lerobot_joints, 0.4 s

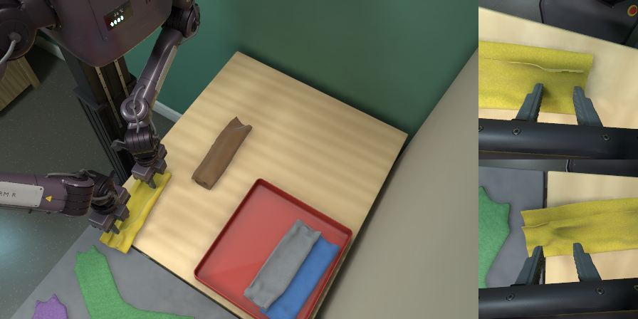R joints 8 68 -66 113 -38 -41 90, 233 -269 868, 5 1 -100, -29 96 -1, 40. L joints -7 -1 -70 76 32 -71 56, 186 -99 816, 5 1 -100, -29 96 0, 40. Torso joints 938. Base. Camera 722 -386 1957, -30 38 -88, 76 64 2
{"right_j1.pos": 7.9, "right_j2.pos": 67.6, "right_j3.pos": -65.7, "right_j4.pos": 112.9, "right_j5.pos": -37.6, "right_j6.pos": -41.0, "right_j7.pos": 90.1, "right_grip.pos": 36, "left_j1.pos": -7.2, "left_j2.pos": -0.6, "left_j3.pos": -70.4, "left_j4.pos": 76.4, "left_j5.pos": 32.3, "left_j6.pos": -71.4, "left_j7.pos": 56.1, "left_grip.pos": 37, "t1.pos": 938.1, "forward.pos": 0.0, "left.pos": 0.0, "turn_left.pos": 0.0}

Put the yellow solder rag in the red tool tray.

{"right_j1.pos": 7.9, "right_j2.pos": 67.6, "right_j3.pos": -65.7, "right_j4.pos": 112.9, "right_j5.pos": -37.7, "right_j6.pos": -41.0, "right_j7.pos": 90.2, "right_grip.pos": 36, "left_j1.pos": -7.6, "left_j2.pos": -0.3, "left_j3.pos": -69.8, "left_j4.pos": 76.3, "left_j5.pos": 31.8, "left_j6.pos": -71.0, "left_j7.pos": 56.0, "left_grip.pos": 32, "t1.pos": 937.7, "forward.pos": -0.1, "left.pos": 0.1, "turn_left.pos": 0.0}
